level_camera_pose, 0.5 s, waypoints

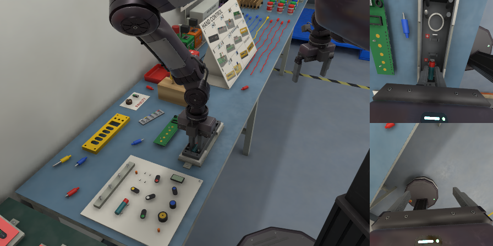R 445 557 957, 0 100 0, 94 0 33, 110. L 30 683 723, 0 100 -1, 90 0 -43, 15. Base. Camera 1493, -1 63 78, 100 1 0
R611639489500600500594500533110 L508671431500600499590500457015 B500500500

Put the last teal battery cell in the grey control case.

L507666431500600500590500457026
